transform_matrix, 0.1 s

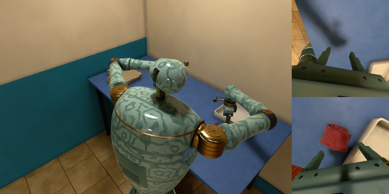R 546 -180 896, -5 -5 -100, 91 41 -6, 110. L 425 222 1002, 8 -5 -100, 87 -49 9, 60. Base. Camera -451 -370 1778, 61 52 -61, 63 -78 -4
right matrix: -0.409 0.911 -0.046 0.546 0.912 0.407 -0.048 -0.180 -0.025 -0.062 -0.998 0.896; gripper: 0.110
left matrix: 0.491 0.868 0.076 0.425 0.871 -0.489 -0.045 0.222 -0.002 0.088 -0.996 1.002; gripper: 0.060
base: 0.000 0.000 0.000

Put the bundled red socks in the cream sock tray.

right matrix: -0.511 0.859 0.011 0.541 0.858 0.511 -0.049 -0.179 -0.048 -0.016 -0.999 0.899
